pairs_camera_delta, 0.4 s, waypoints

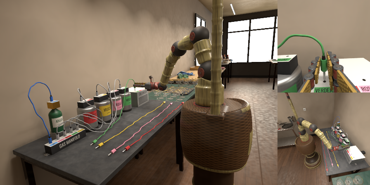R -29 -70 1752, -86 -5 50, 50 -21 84, 16. Base. Camera 1265, -6 -98 -21

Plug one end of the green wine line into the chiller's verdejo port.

position x=+1 y=+19 z=+4 grip=-16
